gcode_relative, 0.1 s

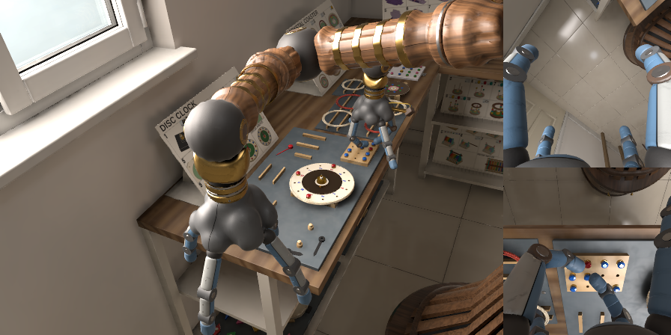R 453 -243 45, 0 0 -100, 73 69 0, 17, tips 0 -19 162, 143 0 160, 0 18 162, -144 0 159. L 446 549 291, 0 0 -100, 0 -100 0, 195, tips 0 110 179, 110 0 179, 0 -110 179, -110 0 179. Camera 141 940 867, 45 -67 -59, -87 -48 -11

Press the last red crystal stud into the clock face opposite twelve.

T1 G91 G1 X0.0 Y0.1 Z-3.8 A0.0 B0.0 C0.0 S17.3
